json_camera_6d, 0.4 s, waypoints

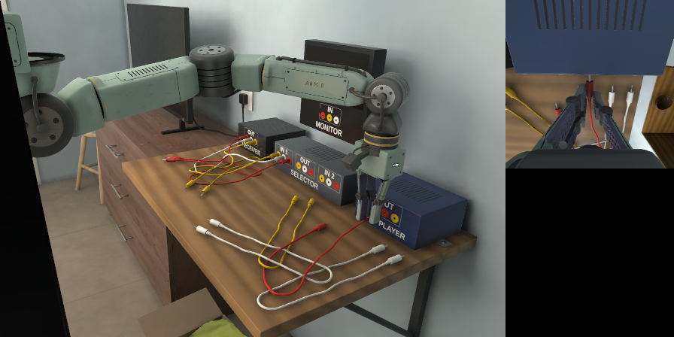R 241 90 839, -1 92 39, 52 34 -78, 11. Base. Camera 458, 2 -92 -38
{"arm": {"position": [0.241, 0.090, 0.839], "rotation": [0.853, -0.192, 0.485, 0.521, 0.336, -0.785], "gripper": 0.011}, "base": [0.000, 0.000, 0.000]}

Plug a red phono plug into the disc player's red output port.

{"arm": {"position": [0.252, 0.088, 0.846], "rotation": [0.854, -0.197, 0.482, 0.521, 0.335, -0.785], "gripper": 0.000}, "base": [0.000, 0.000, 0.000]}
